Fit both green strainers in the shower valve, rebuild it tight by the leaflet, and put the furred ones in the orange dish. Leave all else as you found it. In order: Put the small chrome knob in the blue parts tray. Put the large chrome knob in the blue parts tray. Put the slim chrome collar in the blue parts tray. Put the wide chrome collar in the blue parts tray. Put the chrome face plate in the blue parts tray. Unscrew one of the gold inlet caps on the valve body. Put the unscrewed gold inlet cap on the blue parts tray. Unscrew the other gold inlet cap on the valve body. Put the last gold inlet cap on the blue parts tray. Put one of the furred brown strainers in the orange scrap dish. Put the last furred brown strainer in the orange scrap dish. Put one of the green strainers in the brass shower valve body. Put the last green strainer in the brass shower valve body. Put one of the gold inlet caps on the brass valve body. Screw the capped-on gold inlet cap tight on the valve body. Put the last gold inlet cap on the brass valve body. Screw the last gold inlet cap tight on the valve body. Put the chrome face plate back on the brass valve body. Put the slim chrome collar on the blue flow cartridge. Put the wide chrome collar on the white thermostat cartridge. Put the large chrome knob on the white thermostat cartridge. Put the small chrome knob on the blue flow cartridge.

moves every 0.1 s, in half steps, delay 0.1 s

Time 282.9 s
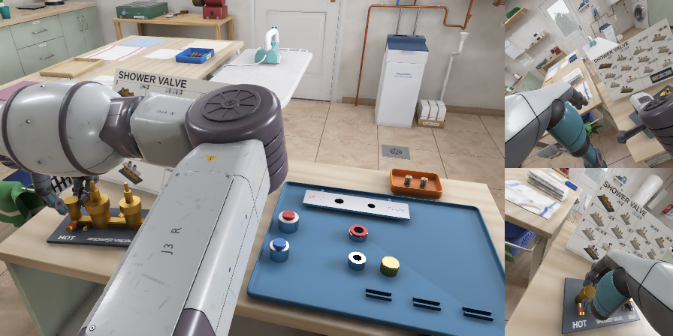C531 R399619416500600500552501585022t520537652i534580654m509579654e494553356 L358557413501600500478500403119t521514652i530370654m506370654e268566341

Rt502512497i499494498m500495498
R498498501t500501500i499500500m501500500
R498498501500498500500t500499500i500501500m501500500
R498498501500496500500m500501500
R498498501500488500500t500500499i500501500
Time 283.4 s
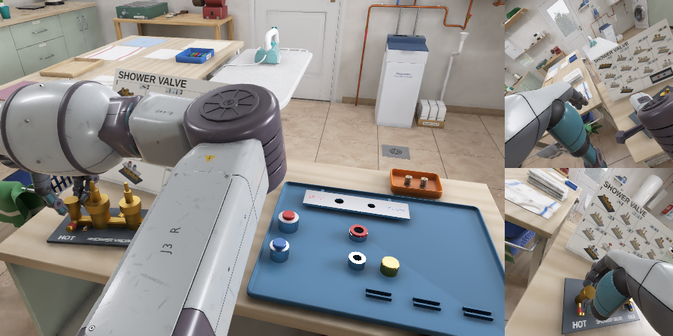C531 R399619416500600500551500586026t520535653i534582654m509580654e494553356 L358557413501600500478500403119t521514652i530370654m506370654e268566341

R500498500500480500500t501500500i500501500m500501500
R500500500500456500500m500500499e542502487
R500502500500422500500m500500499
R504500500498402501500i500499500e595516467
R506500498499398503500
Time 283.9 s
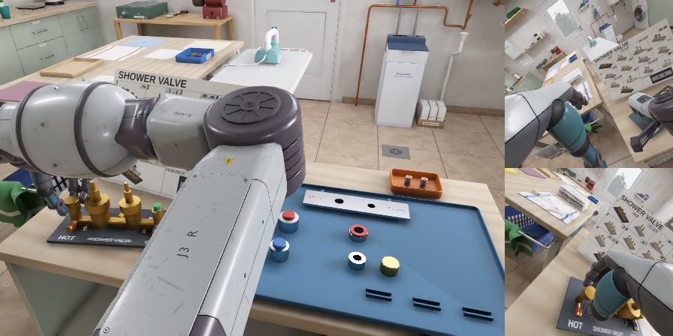C531 R398619416501600500511500599028t521534653i534582654m509582654e508555352 L358557413501600500478500403119t521514652i530370654m506370654e268566341

R503500501499402503500t499500500e575514469
R501502502499412503500
R501498502499420503500e543524482
R503502501499438506500
R504498502499466506500
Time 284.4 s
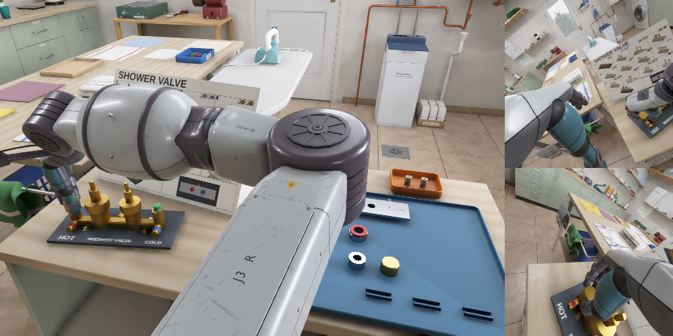C531 R399618416502600501436501577027t520534653i534582654m509582653e520560347 L358557413501600500478500403119t521514652i530370654m506370654e268566341

R501502502
hold
hold
hold
Rt500501499
